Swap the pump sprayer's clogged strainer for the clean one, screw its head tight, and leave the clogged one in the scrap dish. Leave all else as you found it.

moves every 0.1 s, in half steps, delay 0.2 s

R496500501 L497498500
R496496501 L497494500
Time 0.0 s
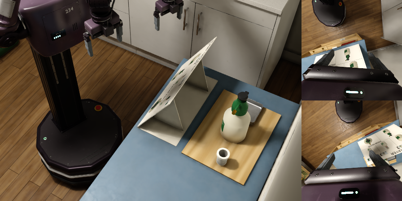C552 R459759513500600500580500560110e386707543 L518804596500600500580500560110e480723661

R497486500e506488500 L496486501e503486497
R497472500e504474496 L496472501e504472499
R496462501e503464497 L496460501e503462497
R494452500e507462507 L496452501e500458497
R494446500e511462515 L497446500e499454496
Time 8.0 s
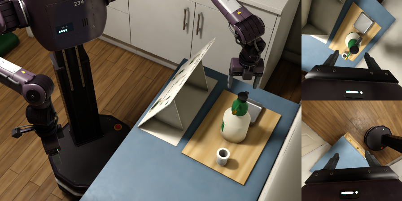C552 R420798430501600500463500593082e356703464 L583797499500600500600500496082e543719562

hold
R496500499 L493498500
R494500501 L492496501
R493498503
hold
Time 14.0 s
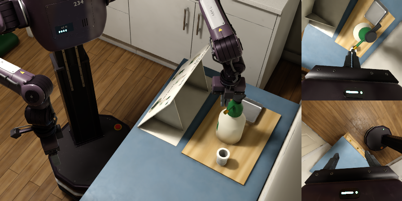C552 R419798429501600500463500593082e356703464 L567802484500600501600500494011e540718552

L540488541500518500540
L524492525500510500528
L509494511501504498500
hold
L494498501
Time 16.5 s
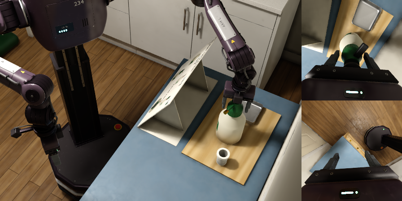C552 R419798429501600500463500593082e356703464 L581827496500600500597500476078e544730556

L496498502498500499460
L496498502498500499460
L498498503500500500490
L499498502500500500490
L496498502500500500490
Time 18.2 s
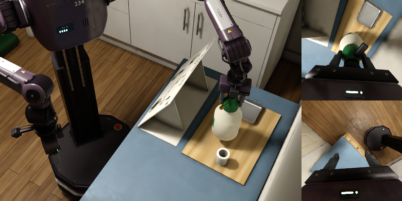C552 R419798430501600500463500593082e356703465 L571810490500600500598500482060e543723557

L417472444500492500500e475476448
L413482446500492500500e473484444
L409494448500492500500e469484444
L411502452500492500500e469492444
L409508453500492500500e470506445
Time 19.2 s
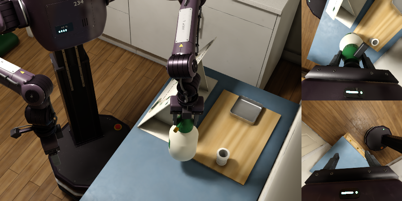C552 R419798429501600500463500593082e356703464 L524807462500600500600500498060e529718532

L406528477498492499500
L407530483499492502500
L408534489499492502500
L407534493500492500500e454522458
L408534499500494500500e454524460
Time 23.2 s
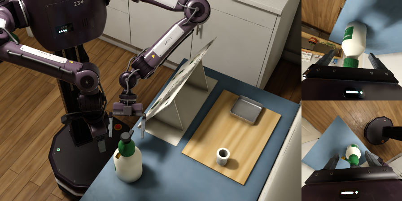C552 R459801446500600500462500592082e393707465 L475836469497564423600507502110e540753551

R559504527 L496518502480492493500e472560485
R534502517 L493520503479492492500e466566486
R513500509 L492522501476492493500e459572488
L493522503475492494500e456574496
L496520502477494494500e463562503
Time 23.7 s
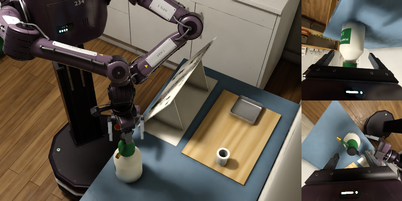C552 R477803453500600500462500592082e406710470 L475842469507549413600502509110e532771548

R497498500500498500500 L498514503482496495500e471544506
L498506503490498497500e485522504
hold
hold
hold
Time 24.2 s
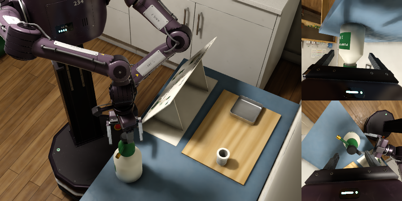C552 R477803453500600500461500592082e407710470 L474846470512534407599500513110e526781549

L497500500
hold
R495498504
R495496504
hold
hold
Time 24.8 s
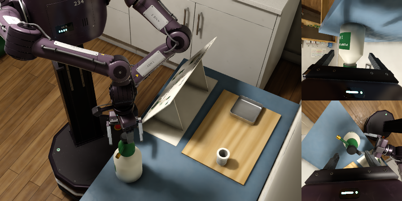C552 R477803454500600500461500592082e406709470 L475847469512534407599500513110e526781549

hold
R496518502498500499496 L499504492
R497540500 L501510478e497506505
R496568499 L500520458e492512504
R496588499500502500500 L503526443
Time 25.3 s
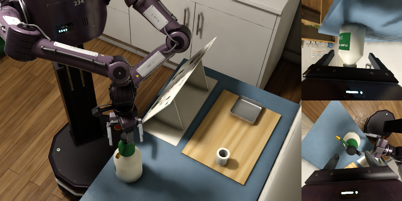C552 R477807454500600500461500592082e407712469 L475848467512534407599499513110e525782549

R496588499 L503518443
R497572500 L503506451
R496544502 L502498462
R497522505 L500496473
L500498483
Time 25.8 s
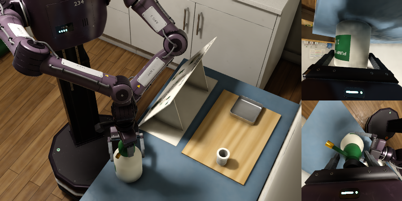C552 R476827453500600500462500592078e410724468 L476852453512534407599499513110e522783546

L499498487
R497498500 L499498494e500494490
L498498499
R497500500
L497498500499500502500
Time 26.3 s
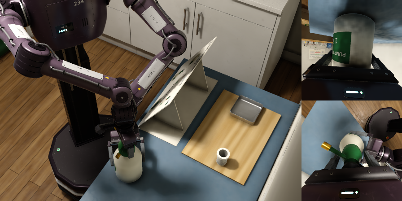C552 R476829453500600500462500592078e410725467 L477852449512534407599499513110e522782544

hold
R496498502501500498460 L498498503500500500460
R496498502501500498460 L498498503500500500460
R496498502500500500460 L497498500500500500460
R499498502500500500460
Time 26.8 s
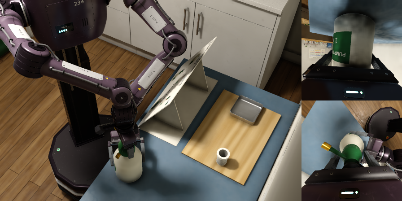C552 R476829453501600500462500592071e409725467 L477852449512534407599500513110e522783544

R499498502500500500460 L497498500500500500460
R499498502500500500490 L497498500498500499490
R498498503500500500490 L496498502498502499490
R498498503500500500490 L496498502501502498490
L497498500501500498500
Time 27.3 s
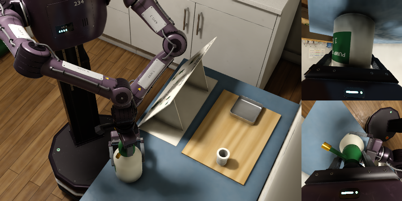C552 R476829453500600500462500592060e410725467 L477852449512534407599501513106e522783545

hold
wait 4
R496498502500492500500
R496498502500480500500
R496498502500470500500
R498498503500460500500e510488510
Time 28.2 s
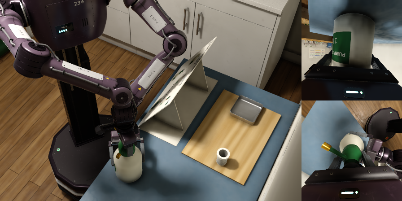C552 R476829453500600500458500591060e410725467 L477852449512534407599500513106e522783545

R498498503500444500500e510494507
R498498503498428499500
R496498502498414499500e505498503
R496498502500400500500e506510502 L496498502
R497498500500394500500e503510500
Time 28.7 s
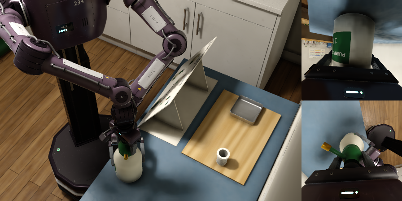C552 R476829453500600500423500563060e411722469 L477852449512534407599500513106e521782545

R497498500498394499500e504506501
R499498502498396499500e505500503
R498498503498396499500e505502503
R496498502498394499500e500502500
R497498500498394499500e503506500
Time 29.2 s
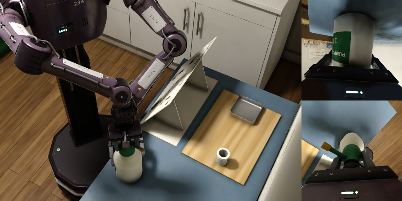C552 R476828453500600500408500461060e411722469 L477852449512534407599500513106e522783545

R497498500500394500500e506506502
R497498500500394500500e500504500
R497498500498394499500e502502501
R497498500498394499500e503500502
R497498500498394499500e502502501
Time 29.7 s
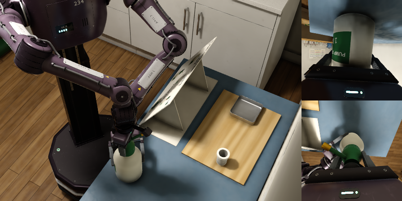C552 R476828453500600500485500401060e411722469 L477852449512534407599500513106e522783544

R497498500500394500500e500504500
R497498500500396500500e503508500
R499498502500396500500
R496498502500394500500
R496498502498398499500
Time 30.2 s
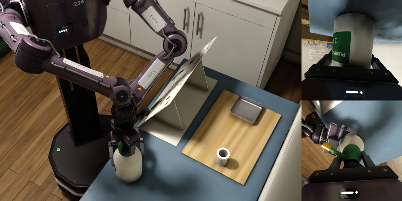C552 R476828453500600500576500435060e411721469 L477852449512535407599500513106e522782545

R497498500500422500500
R497498500500450500517
R497498500500474500500
hold
hold
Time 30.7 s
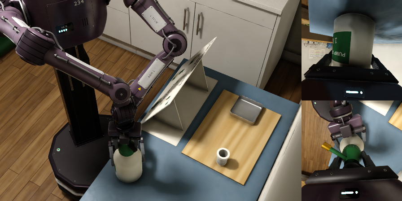C552 R476828453500600500600500502060e414716472 L477852449512535407599500513106e522782544

hold
hold
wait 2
R496476502
R496454502e488482499
R496438502
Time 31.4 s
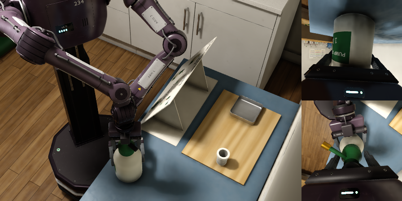C552 R476827453500600500600500503077e413715473 L477852449512534407599500513106e522782545

R496434502500504500500
R498450503500528500500
R496474502500556500500
R497490500501584498500
R497496500501604498500
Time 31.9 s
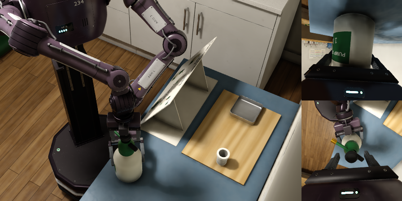C552 R476813454500600500599500488077e409709472 L477852449512534407599500513106e522783544

R497498500500612500500
R496500502500614500500
R496500502500614500500
R496498502500614500500
R496498502500614500500
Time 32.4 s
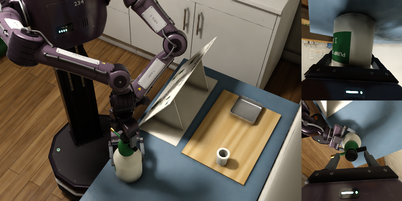C552 R476812453500600500542500409077e406717467 L477852449512534407599500512106e522783545

R496500502500614500500e502516497
R496500502501616498500e502498501
R498498503500614500500e503502502
R496498502500614500500e506506502
R498498503500614500500e508504503
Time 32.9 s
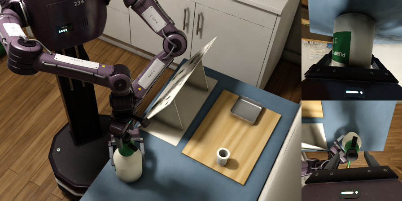C552 R476812453500600500438500422077e406720466 L477852449512534407599500513106e522782545

R497498500500614500500e508504503
R496498502500614500500e506504502
R496500502500616500500e502502501
R496500502500616500500e503502502
R496498502500614500500e506506502
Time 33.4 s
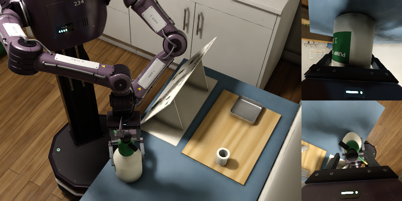C552 R476812453500600500402500520077e406720466 L477852449512534407599500513106e522782545

R498498503500614500500e506506502
R497498500500614500500e503500502
R497500500500614500500e503502502
R498510503500616500500e504510501
R498522503500616500500e504522498
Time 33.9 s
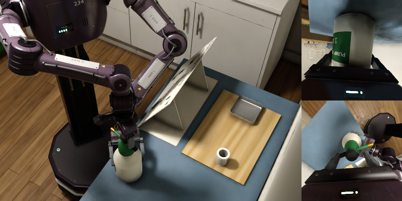C552 R476812453500600500474500596077e406720466 L477852449512534407599500513106e522782545

R497536500500614500500e507532497
R496550502501610498500e508546496
R497550500498588499500e503546495
R496542502500562500500
R496528502500532500500
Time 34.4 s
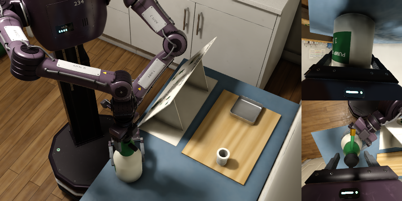C552 R476822453500600500572500570077e407729465 L477852449512534407599500513106e522782545

R496514502498510499460
R497504500498502499460
R496500502501500498460
hold
R498498503500498500460
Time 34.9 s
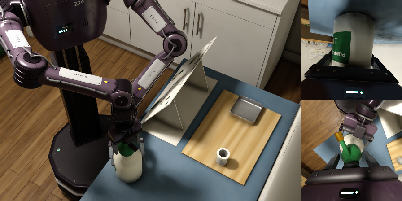C552 R476828453500600500585500552071e407733465 L477852449512534407599500513106e522783544

R499498502500498500490
R499498502500496500490
R496498502500478500490
R496498502500454500500
R496498502500426500500
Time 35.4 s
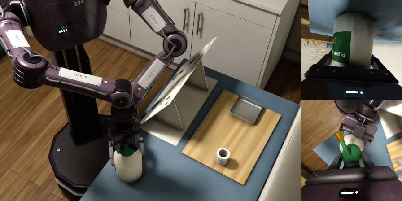C552 R476828453500600500583500555060e407733465 L477852449512534407599500513106e522783545

R496498502500404500500e516476512
R498498503500394500500
R498498503498392499500
R496498502498392499500e514470515
R497498500500392500500 L497498500
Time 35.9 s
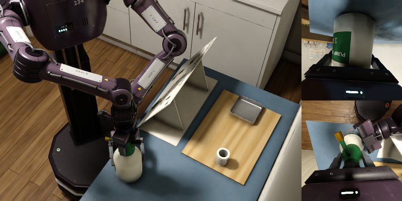C552 R476828453500600500516500599060e409726466 L477852449512534407599500513106e521782544

R497498500497392500500e512486511
R497498500498392499500e505498503
R497498500498394499500e502502501
R497498500498394499500e503500502
R497498500498392499500e504506501
